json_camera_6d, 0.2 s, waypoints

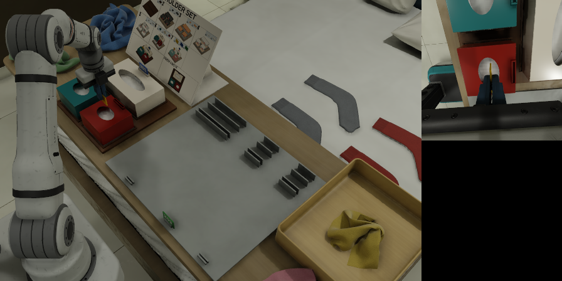R -357 -149 1424, 0 65 76, 75 -51 43, 2. Camera 1145, 0 -65 -76
{"arm": {"position": [-0.357, -0.149, 1.424], "rotation": [-0.664, -0.567, 0.488, 0.747, -0.505, 0.431], "gripper": 0.002}}

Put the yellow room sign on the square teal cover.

{"arm": {"position": [-0.381, -0.192, 1.461], "rotation": [-0.664, -0.571, 0.483, 0.748, -0.507, 0.429], "gripper": 0.000}}
